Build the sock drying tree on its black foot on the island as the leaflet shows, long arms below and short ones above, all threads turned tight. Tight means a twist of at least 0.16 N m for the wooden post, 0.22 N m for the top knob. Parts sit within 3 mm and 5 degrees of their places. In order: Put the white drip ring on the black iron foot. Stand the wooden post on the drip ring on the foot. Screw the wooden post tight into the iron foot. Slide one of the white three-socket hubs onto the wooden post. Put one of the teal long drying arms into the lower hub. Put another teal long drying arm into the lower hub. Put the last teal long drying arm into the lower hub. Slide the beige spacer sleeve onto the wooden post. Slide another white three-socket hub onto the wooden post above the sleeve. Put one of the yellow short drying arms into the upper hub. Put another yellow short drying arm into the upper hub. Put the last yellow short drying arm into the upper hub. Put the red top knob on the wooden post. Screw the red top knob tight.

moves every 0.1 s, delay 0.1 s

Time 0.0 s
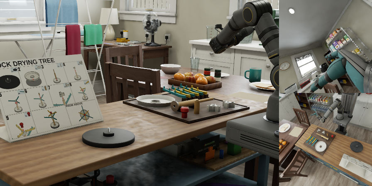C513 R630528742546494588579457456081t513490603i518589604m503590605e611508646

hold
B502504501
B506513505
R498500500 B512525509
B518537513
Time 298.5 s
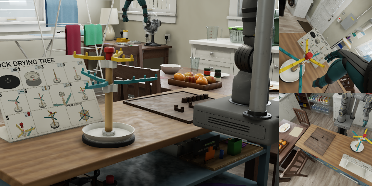C513 R499515616501600500416500554070t512498604i518581605m504580605e598482623

hold
hold
hold
hold
hold
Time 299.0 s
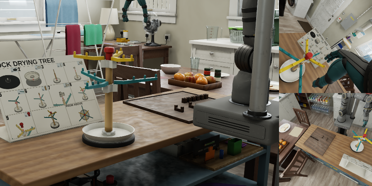C513 R499515616501600500416500554070t512498604i518581605m504580605e598482623

done
